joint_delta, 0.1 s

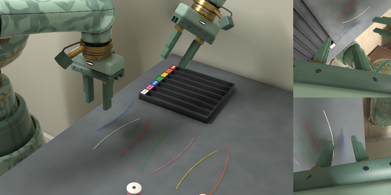R joints 83 3 -93 75 -134 99 -55, 484 30 84, 0 -1 -100, -99 -11 0, 40. L joints 64 30 -39 62 129 -128 33, 555 224 146, -19 -52 -83, -50 -68 54, 47. Torso joints 321. Camera 1014 -480 579, -51 66 -55, 78 63 4

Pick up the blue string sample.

R480476507455486494563500 L516486503453528477468500
